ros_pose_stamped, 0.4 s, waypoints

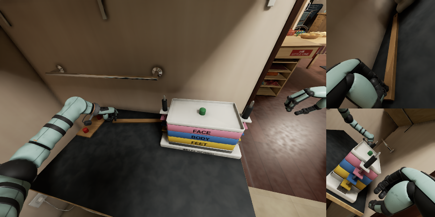R 623 -316 197, 5 34 -94, 21 91 35, 14, tips 13 26 105, 18 53 105, 3 53 105. L 633 433 17, 15 -2 -99, -74 66 -12, 0, tips 18 -37 68, 15 -39 104, 5 -36 63. Base. Head 14 24. Camera 233 22 486, 74 22 -64, 23 -97 -7
right_pose: {position: {x: 0.6230, y: -0.3159, z: 0.1972}, orientation: {x: 0.111, y: 0.978, z: 0.176, w: 0.008}}
right_gripper: {position: 0.0140}
right_thumb: {thumb_x: 0.0131, thumb_y: 0.0261, thumb_z: 0.1045}
right_index: {index_x: 0.0176, index_y: 0.0526, index_z: 0.1054}
right_middle: {middle_x: 0.0030, middle_y: 0.0528, middle_z: 0.1054}
left_pose: {position: {x: 0.6334, y: 0.4333, z: 0.0172}, orientation: {x: -0.408, y: 0.910, z: -0.039, w: 0.063}}
left_gripper: {position: 0.0000}
left_thumb: {thumb_x: 0.0181, thumb_y: -0.0368, thumb_z: 0.0676}
left_index: {index_x: 0.0146, index_y: -0.0392, index_z: 0.1042}
left_middle: {middle_x: 0.0047, middle_y: -0.0362, middle_z: 0.0630}
base: {forward: 0.0000, left: 0.0000, turn_left: 0.000}
head: {pan: 0.242, tilt: 0.420}

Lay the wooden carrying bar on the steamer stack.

right_pose: {position: {x: 0.6231, y: -0.3162, z: 0.1970}, orientation: {x: 0.111, y: 0.978, z: 0.176, w: 0.008}}
right_gripper: {position: 0.0143}
right_thumb: {thumb_x: 0.0131, thumb_y: 0.0262, thumb_z: 0.1045}
right_index: {index_x: 0.0177, index_y: 0.0526, index_z: 0.1054}
right_middle: {middle_x: 0.0028, middle_y: 0.0533, middle_z: 0.1047}
left_pose: {position: {x: 0.6307, y: 0.4486, z: 0.0167}, orientation: {x: -0.418, y: 0.906, z: -0.028, w: 0.063}}
left_thumb: {thumb_x: 0.0184, thumb_y: -0.0379, thumb_z: 0.0682}
left_index: {index_x: 0.0136, index_y: -0.0432, index_z: 0.1042}
left_middle: {middle_x: 0.0047, middle_y: -0.0362, middle_z: 0.0629}
head: {pan: 0.240, tilt: 0.422}
